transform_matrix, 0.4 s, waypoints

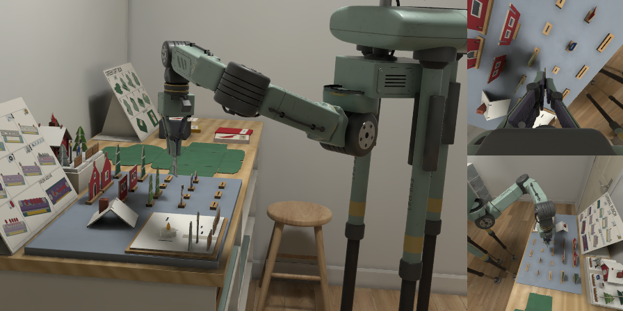R 602 -227 150, 0 -1 -100, -99 -12 0, 3. Base. Camera 958 1400 516, -30 -93 -22, -96 29 5
matrix: 0.117 -0.993 0.003 0.602 -0.993 -0.117 -0.010 -0.227 0.010 -0.002 -1.000 0.150; gripper: 0.003
base: 0.000 0.000 0.000

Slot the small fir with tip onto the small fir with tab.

matrix: 0.492 -0.870 0.004 0.621 -0.870 -0.492 -0.007 -0.085 0.008 0.000 -1.000 0.168; gripper: 0.000
